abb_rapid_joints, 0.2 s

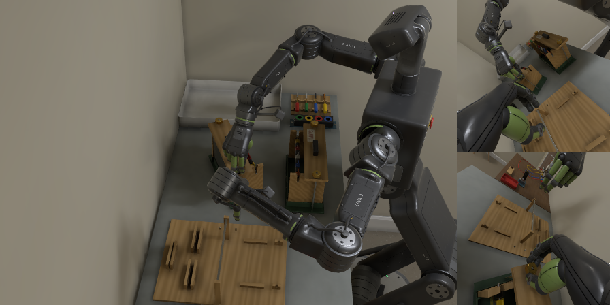R joints 97 1 -102 79 -69 44 160, 428 180 173, 0 0 -100, -1 100 0, 16, tips 12 31 124, 24 61 125, 7 62 125, -10 43 56, -22 42 51. L joints 122 93 -111 102 125 -87 -66, 340 408 244, 0 1 -100, -20 98 1, 31, tips 15 -24 124, 23 -70 125, 6 -69 125, -10 -40 66, -21 -39 59. Torso joints 449. Base. Camera -61 1376 1390, 30 -68 -67, -92 -40 -1
T_ROB_R: MoveAbsJ [96.7,0.8,-102.3,79.2,-68.9,43.5,159.9], vmax, fine, tool0;
T_ROB_R: g_MoveTo 15.7;
T_ROB_R: Set_thumb [12.4,30.7,123.7];
T_ROB_R: Set_index [23.9,60.5,125.2];
T_ROB_R: Set_middle [6.5,62.3,124.9];
T_ROB_R: Set_ring [-10.4,42.8,55.8];
T_ROB_R: Set_little [-21.8,41.8,51.1];
T_ROB_L: MoveAbsJ [122.5,93.0,-110.9,102.2,124.6,-87.2,-66.4], vmax, fine, tool0;
T_ROB_L: g_MoveTo 30.5;
T_ROB_L: Set_thumb [15.2,-23.8,124.4];
T_ROB_L: Set_index [23.5,-69.7,125.5];
T_ROB_L: Set_middle [5.9,-68.9,124.9];
T_ROB_L: Set_ring [-9.6,-39.7,66.2];
T_ROB_L: Set_little [-21.0,-38.9,59.2];
Set_torso [449.0];
Set_base [0.0,0.0,0.0];

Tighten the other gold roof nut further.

T_ROB_R: MoveAbsJ [96.8,0.9,-102.4,79.3,-68.9,43.5,160.0], vmax, fine, tool0;
T_ROB_R: g_MoveTo 1.8;
T_ROB_R: Set_thumb [11.7,30.8,123.7];
T_ROB_R: Set_index [24.1,59.5,125.3];
T_ROB_R: Set_middle [5.5,62.2,124.8];
T_ROB_R: Set_ring [-10.4,42.0,55.7];
T_ROB_R: Set_little [-21.2,41.0,51.4];
T_ROB_L: Set_thumb [15.1,-23.9,124.4];
T_ROB_L: Set_index [23.4,-69.7,125.5];
T_ROB_L: Set_middle [5.8,-68.9,124.9];
T_ROB_L: Set_ring [-9.6,-39.7,66.4];
T_ROB_L: Set_little [-20.8,-38.9,58.4];
Set_base [-0.1,0.0,0.0];
